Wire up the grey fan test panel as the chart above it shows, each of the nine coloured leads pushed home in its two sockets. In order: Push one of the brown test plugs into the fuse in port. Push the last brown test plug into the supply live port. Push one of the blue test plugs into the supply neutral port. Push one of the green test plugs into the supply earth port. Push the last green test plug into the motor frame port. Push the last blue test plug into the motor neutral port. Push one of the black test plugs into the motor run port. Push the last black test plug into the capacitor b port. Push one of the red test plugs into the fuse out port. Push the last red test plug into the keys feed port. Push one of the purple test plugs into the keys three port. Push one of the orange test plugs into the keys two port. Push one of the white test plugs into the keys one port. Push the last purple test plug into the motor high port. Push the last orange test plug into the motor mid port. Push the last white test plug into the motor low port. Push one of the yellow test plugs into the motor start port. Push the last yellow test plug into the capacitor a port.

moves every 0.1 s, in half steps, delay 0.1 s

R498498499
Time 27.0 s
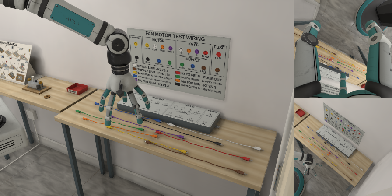C527 R474619461500600500437500578158t500410647i585472647m553573647r447573647l415472647e385510449

B502498502
B507492507
B515483513
B522475520
B529468526
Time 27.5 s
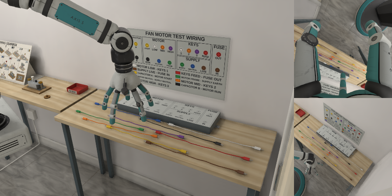C527 R481619464500600500434500575158t500410647i585472647m553573647r447573647l415472647e393510449

B534463531
B539458535
B542454538
B545452540
B546451541
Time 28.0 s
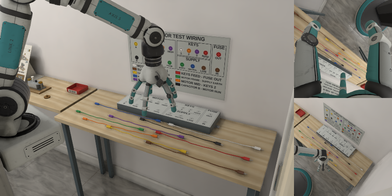C527 R508619479500600500425500566158t500410647i585472647m553573647r447573647l415472647e422510452

B545452540
B543454539
B540457536
B535461532
B530467528
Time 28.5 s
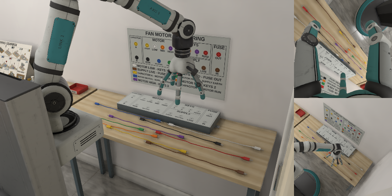C527 R535619500500600500416500554158t500410647i585472647m553573647r447573647l415472647e452510459

B524473522
B517481516
B510489509
hold
hold
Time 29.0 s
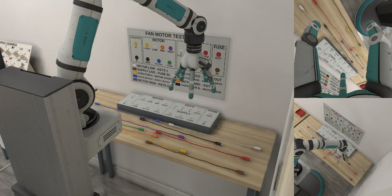C527 R542619506500600500414500550158t500410647i585472647m553573647r447573647l415472647e462510463

hold
hold
hold
Ri501500500l499500500
Ri507498497l493498497
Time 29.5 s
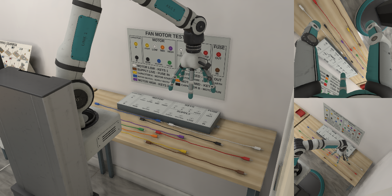C527 R542619506500600500414500550158t500410647i586472647m553573647r447573647l414472647e462510463

Ri514496493l486496493
Ri518494489l482494489
hold
Ri512496491l488496491
Ri510497492l490497492
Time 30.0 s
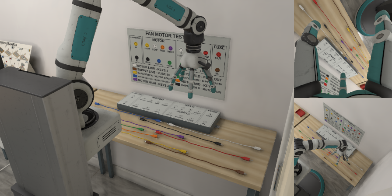C527 R542619506500600500414500550158t500410647i606466635m553573647r447573647l394466635e462510463

hold
hold
R502500494500512500500t500503500m498498500r502498500
R507502490500526500500t500506500m496495500r504495500
R513506485500544500500t500509500m495493500r505493500
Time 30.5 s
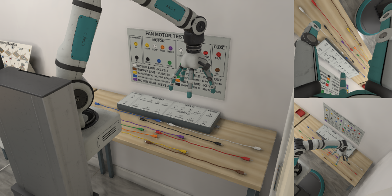C527 R542619505500600500419500558157t500413647i612464630m551570647r449570647l388464630e463510463

R516508480500560500500t500510500m495492500r505492500
R517510478500570500500t500509500m494492500r506492500
R519510476500574500500t500507500m494492500r506492500
R521510476501576498500t500505500m494491500r506491500
R520510477501576498500t500505500m494491500r506491500
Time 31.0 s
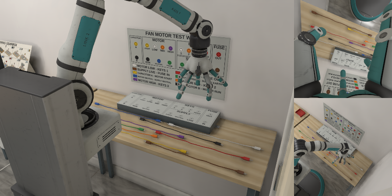C527 R548622500500600500471500596127t500427647i612464630m542557647r458557647l388464630e466511463

R519512476500576500500t500506500m494491500r506491500
R517512478500578500500t500507500m493491500r507491500
R517512478500578500500t500508500m493491500r507491500
R519510476500576500500t500508500m493491500r507491500
R519510476500576500500t500508500m493491500r507491500
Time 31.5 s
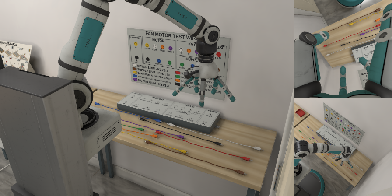C527 R554626494500600500548500587094t500439647i612464630m531542647r469542647l388464630e471513462

R519510479500578500500t500508500m493491498r507491498
R519510479498578499500t500508500m493491494r507491494
R517512478498576499500t500509500m493491490r507491490
R517512478500576500500t500510500m494491488r506491488
R517510478500578500500t500511496m494491492r506491492
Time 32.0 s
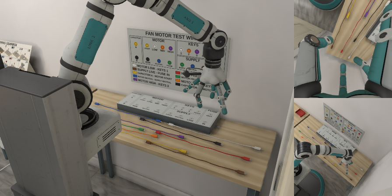C527 R559630488500600500595500532060t500454647i612464630m519527635r480527635l388464630e475515462

R517510478500578500500t500511492m494492496r506492496
R517512478501576498500t500511488m494491498r506491498
R519510476501576498500t500510489m494492499r506492499
R517510478500578500500t500510494m497495500r503495500
R517510478500578500500t500509498m497496500r503496500
